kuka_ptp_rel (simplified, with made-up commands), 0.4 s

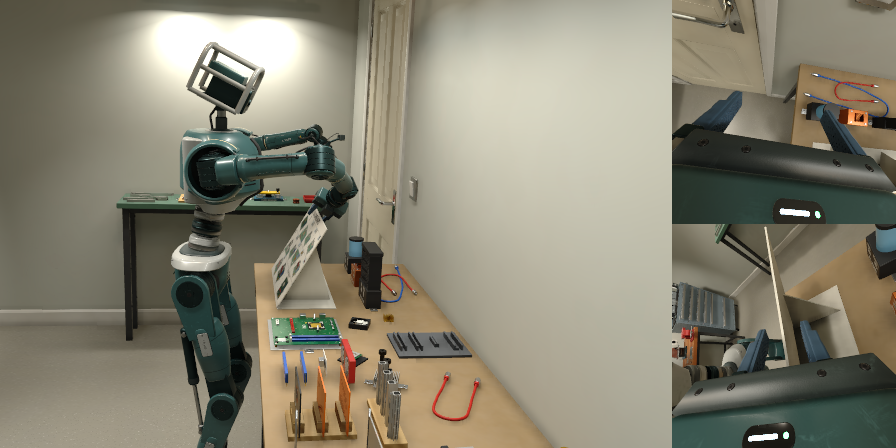R joints 100 13 -115 93 -21 44 -45, 345 121 258, -45 66 -60, 85 12 -51, 45. L joints 113 100 -99 112 -99 70 18, 430 500 337, 58 5 -81, 7 -100 -1, 110. Torso joints 493. Base. Camera 390 -2092 740, 1 97 -23, 100 0 5

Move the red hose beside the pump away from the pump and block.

R: PTP_REL {A1 -0.15, A2 0.09, A3 -0.06, A4 0.36, A5 -0.16, A6 -0.40, A7 -0.03}
R: GRIP(37.1)
